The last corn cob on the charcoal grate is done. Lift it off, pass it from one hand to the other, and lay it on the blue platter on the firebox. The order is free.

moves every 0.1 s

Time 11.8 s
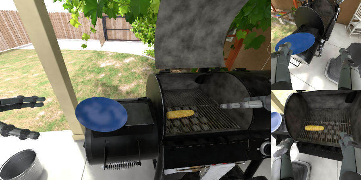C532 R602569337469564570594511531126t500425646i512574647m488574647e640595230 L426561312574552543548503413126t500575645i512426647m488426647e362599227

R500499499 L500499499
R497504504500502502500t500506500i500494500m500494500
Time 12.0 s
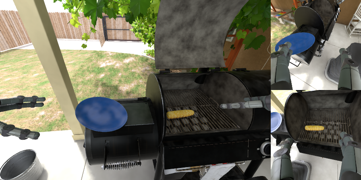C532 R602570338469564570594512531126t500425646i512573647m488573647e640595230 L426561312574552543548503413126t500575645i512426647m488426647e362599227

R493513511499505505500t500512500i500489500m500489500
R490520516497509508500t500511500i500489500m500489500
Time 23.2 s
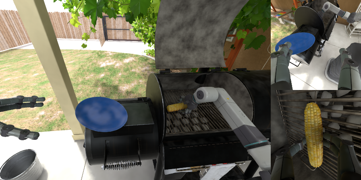C532 R581628401484582555522557421042t500468645i512527646m488527646e616604280 L426561312574552543548503413126t500575645i512426647m488426647e362599226

Rt500529490i500482494m500482494
Rt500527491i500481494m500481494
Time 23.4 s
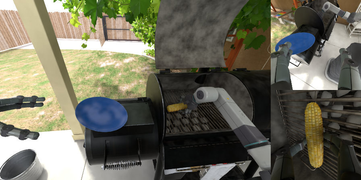C532 R581628401484582555522557421040t500470645i512527646m488527646e616604280 L426561312574552543548503413126t500575645i512426647m488426647e362599226

Ri500480494m500480494
hold
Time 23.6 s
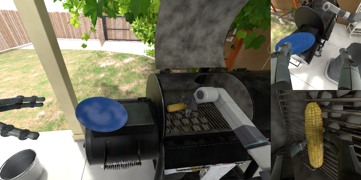C532 R581628401484582555522557421040t500470645i512527646m488527646e616604280 L426561312574552543548503413126t500575645i512426647m488426647e362599226

hold
hold
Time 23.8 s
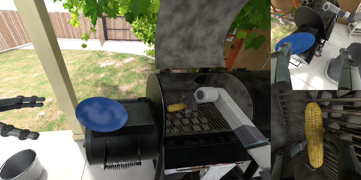C532 R581628401484582555522557421040t500470645i512527646m488527646e616604280 L426561312574552543548503413126t500575645i512426647m488426647e362599226

hold
R501498499
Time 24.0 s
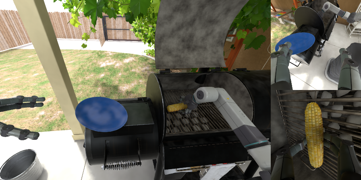C532 R581628401484582555522557421040t500470645i512527646m488527646e616604280 L426561312574552543548503413126t500575645i512426647m488426647e362599226

hold
hold
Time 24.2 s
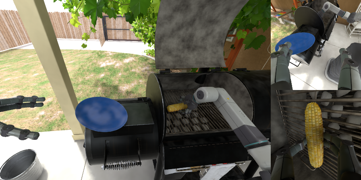C532 R581628400484582555522557421040t500470645i512527646m488527646e616604280 L426561312574552543548503413126t500575645i512426647m488426647e362599226

R501498499
hold
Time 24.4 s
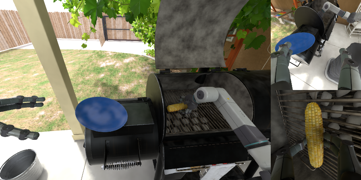C532 R581628400484582555522557421040t500470645i512527646m488527646e616604280 L426561312574552543548503413126t500575645i512426647m488426647e362599226

R501497499 Lt500497500i500503500m500503500
R500491498 L504499501499499500500t500492500i500509500m500509500
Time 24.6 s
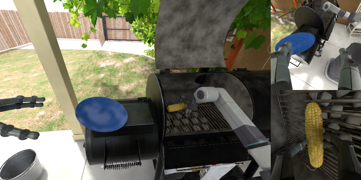C532 R581627400484582555522557421040t500470645i512527646m488527646e616603280 L426561312574552543549503413126t500573646i512428647m488428647e362599226

R500483496 L508500503498498499500t500488500i500512500m500512500
R500473493501498500500 L512501506498496499500t500489500i500511500m500511500
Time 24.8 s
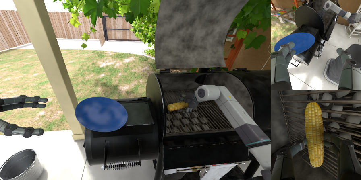C532 R581623399484582555522557421040t500470645i512527646m488527646e616603280 L429562313573553543550501414112t500565646i512436647m488436647e361598227

R499465489502496501500e504495500 L514502508497495499500t500491500i500511500m500511500
R497457484503493502500 L516501509496495499500t500494500i500511500m500511500
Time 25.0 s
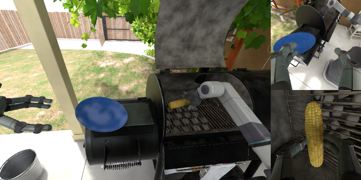C532 R580615397481581556525559423040t500470645i512527646m488527646e618601280 L432562316572553544554498416100t500560646i512443647m488443647e360596228

R494453480504491503500 L517501509496495499500t500495500i500511500m500511500
R493452479504491503500 L517502509497495499500t500494500i500511500m500511500
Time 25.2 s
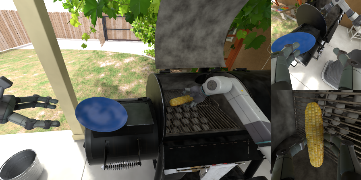C532 R579605393475578557529562427040t500470645i512527646m488527646e620600279 L436563318570554545557495418091t500557646i512449647m488449647e359593230

R492452478503491503500 L516502510497494499500t500493500i500504500m500504500
R492452478504491503500e505493501 L516501510496494498500t500492500i500504500m500504500
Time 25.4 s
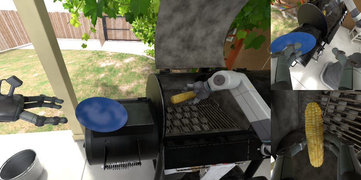C532 R577595388470577557532564431040t500470645i512527646m488527646e622597278 L439564321569555547560493421083t500553646i512453647m488453647e358591231

R492451478504491504500e503494502 L517501510496495498500t500492500i500503500m500503500
R491453478504491504500 L517502509496495499500t500499500i500504500m500504500
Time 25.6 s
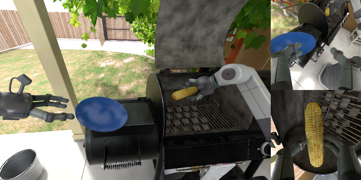C532 R575585384464574557535567435040t500470645i512527646m488527646e623596278 L443564323568556548563489423077t500548646i512454647m488454647e358588234

R489452478504491503500 L516501510497495499500t500489499i500513499m500513499
R482456478504490503500 L516501509497494499500t500499500i500501500m500501500
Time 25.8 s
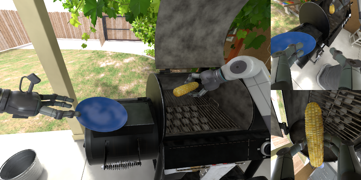C532 R572575379459571557538570440040t500470645i512527646m488527646e624594279 L446565326566557549566487426067t500545646i512461647m488461647e358586238

R475459480504490503500 L516501509496494498500t500498500i500501500m500501500
R467466482503491503500e488497516 L516501510496495498500i500495500m500495500
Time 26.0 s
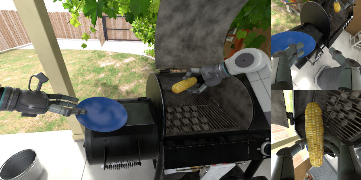C532 R566567375453569556541573445040t500470645i512527646m488527646e623592281 L450565328565558550569483430069t500545646i512459647m488459647e359586243

R460473484504491503500e484501517 L516502510497495499500
R453482487504491504500e481504517 L516502510497495499500
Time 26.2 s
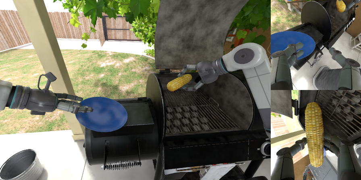C532 R556562372448566554543575450040t500470645i512527646m488527646e620592285 L454566330563558551572481433071t500545646i512457647m488457647e361586247

R451489490504491504500e480505516 L516501509496495499500
R450494492504491503500e478507515 L517501509496495499500
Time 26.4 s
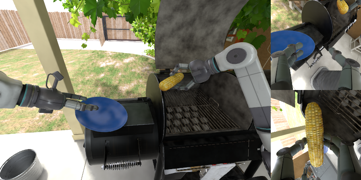C532 R545560370443563552544578455040t500470645i512527646m488527646e616593288 L457567333562560551574478436072t500545646i512457646m488457646e363587252

R449497493504491503500 L517501510496494499500
R450501493504491503500 L516502510496494499500
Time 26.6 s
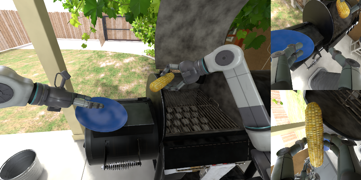C532 R534560369438561550545580460040t500470645i512527646m488527646e611594291 L461567335560561552576476440072t500545646i512457646m488457646e366587257

R451503494504491504500 L516501509497495499500
R451508494504490504500 L517501509497495498500
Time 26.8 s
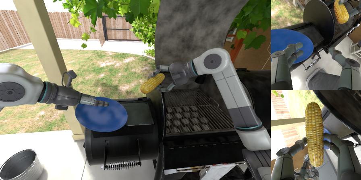C532 R523562368433557547546582466040t500470645i512527646m488527646e607596293 L465568338559562553578474444072t500545646i512457646m488457646e368587262

R453514494504491503500e475517504 L517501509496495498500
R457523494504491503500e477522499 L517501510496495499500
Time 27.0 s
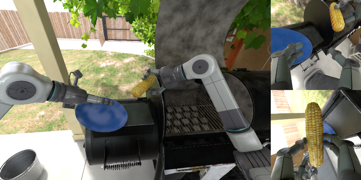C532 R512566367429555544547584471040t500470645i512527646m488527646e602600294 L468569340557563553580471448072t500545646i512457646m488457646e371587266

R460529494504491503500 L517501510496494499500
R467533495 L517502509496494499500
